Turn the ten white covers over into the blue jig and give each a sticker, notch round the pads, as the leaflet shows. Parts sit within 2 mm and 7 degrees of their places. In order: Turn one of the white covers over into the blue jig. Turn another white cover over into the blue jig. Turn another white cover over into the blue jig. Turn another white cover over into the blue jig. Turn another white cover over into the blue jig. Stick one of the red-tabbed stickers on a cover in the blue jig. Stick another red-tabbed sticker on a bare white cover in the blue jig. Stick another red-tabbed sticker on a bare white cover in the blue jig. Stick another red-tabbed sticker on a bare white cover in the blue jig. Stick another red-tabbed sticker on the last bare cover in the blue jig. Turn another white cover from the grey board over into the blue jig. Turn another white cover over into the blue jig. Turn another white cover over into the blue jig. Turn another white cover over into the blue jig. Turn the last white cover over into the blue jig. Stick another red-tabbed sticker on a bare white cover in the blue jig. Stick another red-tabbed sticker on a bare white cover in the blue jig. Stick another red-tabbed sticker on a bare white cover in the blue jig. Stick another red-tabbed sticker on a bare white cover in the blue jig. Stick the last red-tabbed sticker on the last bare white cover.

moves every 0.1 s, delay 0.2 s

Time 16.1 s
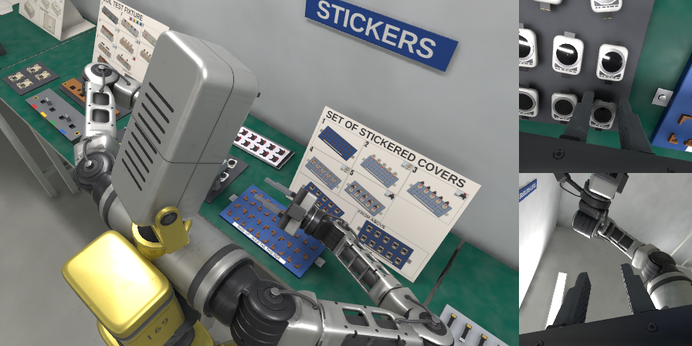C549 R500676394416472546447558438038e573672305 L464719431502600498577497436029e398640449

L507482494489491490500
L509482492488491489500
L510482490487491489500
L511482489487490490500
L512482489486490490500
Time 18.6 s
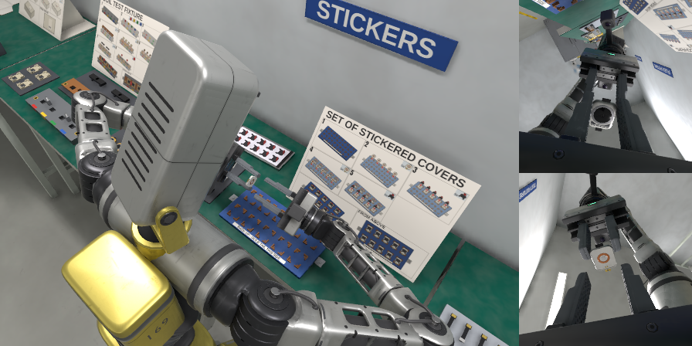C549 R500676394416472546447558438038e573672304 L497680400576506435555440559029e386657445

L501500500499500499500
L500500500
hold
R499499500
R495496502e499504502
R491494505e498507503
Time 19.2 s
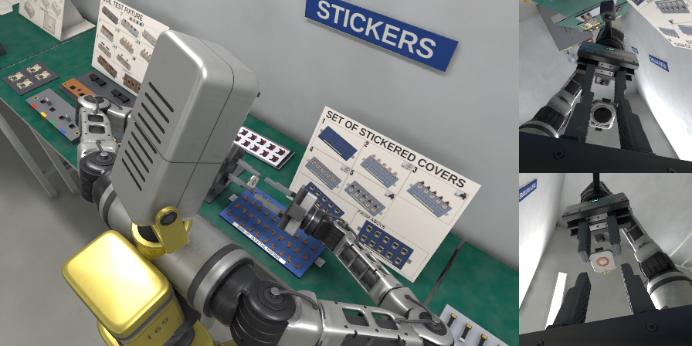C549 R500676394416472546447558438038e573672304 L498680400576500435553443562029e387660445

R490495507e497509506
R492498506e497508506
R495500504e497507504
R498500503e497505502
R499501501499500500500e498503501
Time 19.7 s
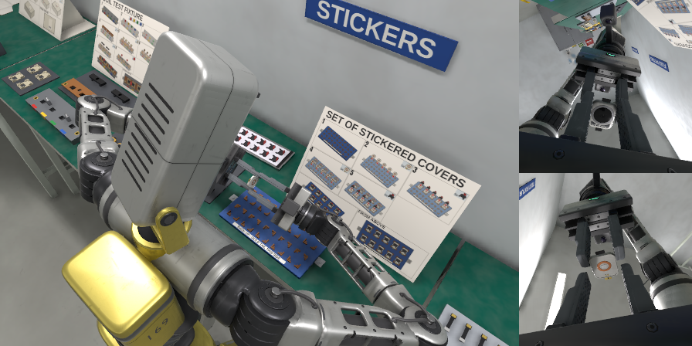C549 R496674396416472546447558438038e572675307 L498680400576500435553443562029e387661445

hold
R500500500
R500499500500500500489
hold
hold
